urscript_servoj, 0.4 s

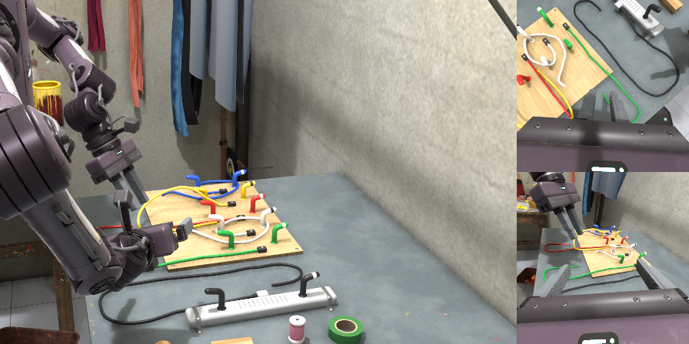R joints 58 76 -126 120 25 23 -154, 330 -106 920, 39 89 -24, 91 -32 28, 110. L joints 41 59 -85 138 -36 -57 -96, 316 76 897, 43 -29 -86, -67 -74 -9, 22. Torso joints 784. Base. Camera 199 -1145 1466, 27 88 -38, 96 -28 3
servoj([1.0145, 1.3249, -2.2009, 2.0935, 0.4341, 0.3975, -2.6956]) # right
rq_move(0) # right
servoj([0.7203, 1.0364, -1.4867, 2.4135, -0.6201, -0.9912, -1.6721]) # left
rq_move(203) # left
set_torso([0.784])
set_base([0.000, 0.000, 0.0000])

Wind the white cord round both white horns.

halt
